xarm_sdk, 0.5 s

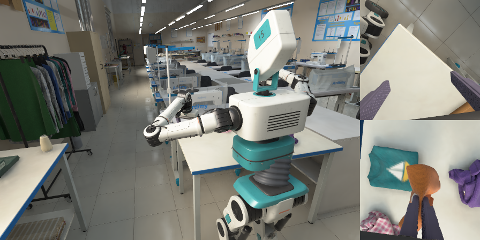R 582 -467 272, 5 0 -100, -100 8 -5, 7. L 379 259 209, 17 -19 -97, 73 68 0, 128. Base. Camera -668 648 743, 89 -27 -37, -31 -95 -5
right.set_servo_cartesian([582.2, -466.9, 272.2, -176.9, 0.0, -94.4])
right.set_gripper_position(48)
left.set_servo_cartesian([379.3, 259.1, 208.9, -179.8, 15.1, 133.0])
left.set_gripper_position(848)
base.move(0.0, 0.0, 0.0)

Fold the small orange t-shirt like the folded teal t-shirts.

right.set_servo_cartesian([581.4, -440.7, 272.2, -177.1, 0.0, -94.5])
right.set_gripper_position(36)
base.move(0.1, 0.0, 0.0)
